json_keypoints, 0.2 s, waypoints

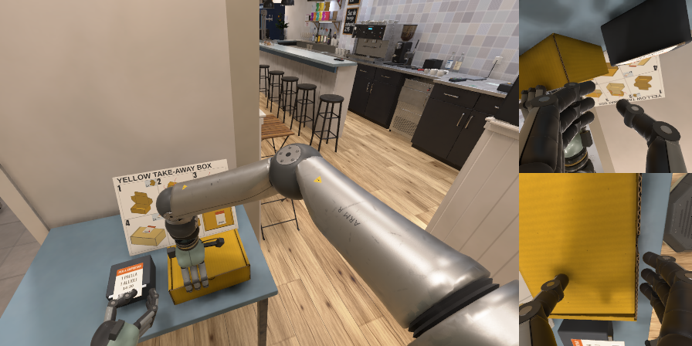R 592 8 93, 11 0 -99, -99 4 -11, 95, tips 0 -58 145, 23 55 147, 0 55 147, -23 54 147. L 535 155 124, 90 -35 -26, 43 83 35, 27, tips 0 23 145, 23 -22 147, 0 -22 146, -23 -22 146. Base. Camera 134 -31 734, 78 -29 -56, -35 -94 0
{"right": {"points": [579.4, 8.8, 212.5, 649.4, 6.4, 99.3, 534.9, 10.6, 87.1], "thumb": [0.0, -58.3, 144.9], "index": [23.0, 55.3, 146.7], "middle": [0.0, 54.6, 146.9], "ring": [-23.0, 54.2, 147.0]}, "left": {"points": [427.2, 197.4, 155.2, 545.1, 174.8, 132.0, 524.8, 135.2, 115.6], "thumb": [0.0, 23.4, 144.9], "index": [23.0, -21.9, 146.8], "middle": [0.0, -21.7, 146.5], "ring": [-23.0, -21.6, 146.3]}, "base": [0.0, 0.0, 0.000]}

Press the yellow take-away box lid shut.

{"right": {"points": [580.9, 8.7, 204.7, 648.3, 6.4, 90.2, 534.6, 10.4, 80.1], "thumb": [0.0, -57.3, 145.4], "index": [23.0, 54.9, 146.2], "middle": [0.0, 54.9, 146.7], "ring": [-23.0, 54.6, 147.0]}, "left": {"points": [427.9, 202.4, 161.6, 545.2, 181.4, 133.4, 522.8, 144.1, 110.7], "thumb": [0.0, 23.7, 144.8], "index": [23.0, -22.9, 146.8], "middle": [0.0, -22.3, 146.4], "ring": [-23.0, -22.3, 146.3]}, "base": [0.0, -0.1, 0.000]}
